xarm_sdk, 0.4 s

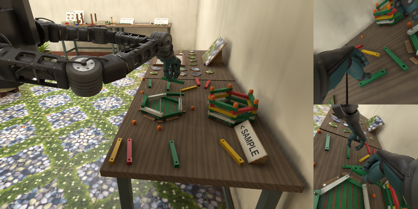R 692 -8 934, 1 -1 -100, 72 70 0, 11, tips 15 33 124, 23 58 126, 6 59 126, -10 43 56. L 734 168 865, 0 0 -100, -97 25 0, 27, tips 15 -26 125, 24 -68 126, 6 -68 125, -10 -40 66. Base. Camera 482 -897 1280, 13 87 -48, 99 -16 -1
right.set_servo_cartesian([691.6, -8.4, 933.7, -180.0, 0.5, 134.3])
right.set_gripper_position(94)
right.move_thumb(14.7, 33.1, 124.0)
right.move_index(23.3, 58.5, 126.0)
right.move_middle(6.1, 59.0, 125.5)
right.move_ring(-10.1, 42.9, 55.8)
left.set_servo_cartesian([733.7, 168.3, 864.6, 179.9, -0.2, -104.8])
left.set_gripper_position(241)
left.move_thumb(15.2, -25.9, 124.5)
left.move_index(23.7, -68.3, 125.7)
left.move_middle(6.4, -67.9, 125.0)
left.move_ring(-9.9, -40.1, 66.0)
base.move(0.0, 0.0, 0.0)

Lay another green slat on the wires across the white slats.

right.set_servo_cartesian([690.0, -7.3, 926.3, -181.9, -0.3, 133.7])
right.set_gripper_position(0)
right.move_thumb(16.7, 50.1, 118.1)
right.move_index(21.7, 48.7, 122.7)
right.move_middle(6.0, 51.1, 121.3)
right.move_ring(-10.1, 42.9, 55.7)
left.set_servo_cartesian([722.9, 171.1, 837.5, 180.0, -0.2, -105.0])
left.set_gripper_position(244)
left.move_thumb(15.4, -26.0, 124.6)
left.move_index(23.6, -68.6, 124.9)
left.move_middle(6.4, -67.8, 125.0)
left.move_ring(-9.8, -39.9, 65.2)
